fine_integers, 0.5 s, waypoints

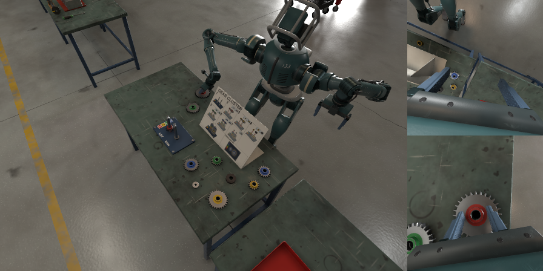R 310 -425 36, 5 -50 -86, -99 -11 1, 50. L 336 416 379, -1 -1 -100, 0 100 -1, 110. Base. Camera 1257 483 1213, -44 -42 -80, -68 73 -1
31013,-42529,3599,20391,-18171,5495,5004,33588,41635,37880,4,-31338,86,11000,0,0,0

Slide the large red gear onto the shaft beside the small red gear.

31072,-42500,2844,20411,-18192,5512,1004,33580,41633,37878,4,-31337,87,11000,-3,-7,-2
